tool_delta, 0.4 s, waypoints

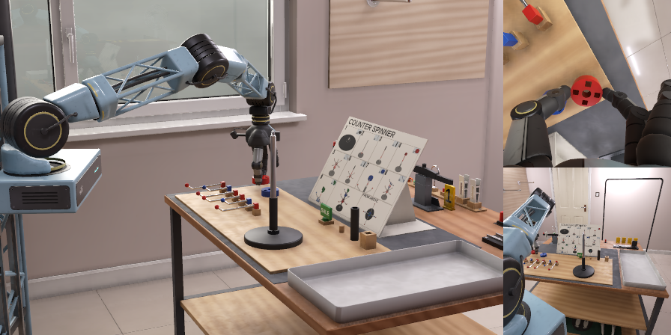R 25 646 2557, 0 100 0, 20 0 98, 54, tips 0 -41 176, 30 124 157, 0 36 179, -30 124 157. Base. Camera 702, 0 24 97, 100 1 0

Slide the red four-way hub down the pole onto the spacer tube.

R500500480500500500483t500511498i500488510m500486496r500487510 B500500500
